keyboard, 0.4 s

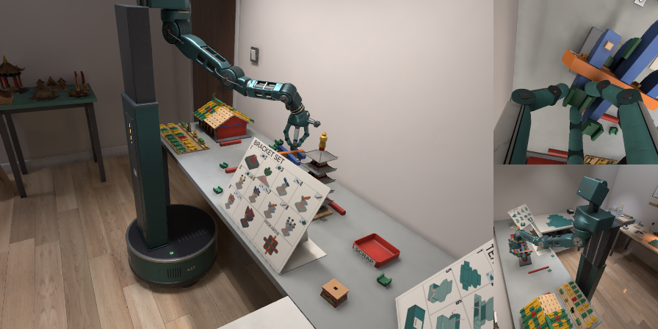R 244 560 1326, -2 100 0, -94 -2 -33, 29, tips 0 -20 152, 20 12 153, -22 13 152. Base. Camera 729, 2 45 89, 100 -5 0

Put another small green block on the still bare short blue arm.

> x1 thumb 0 -3 1 index 8 2 4 middle -8 2 2
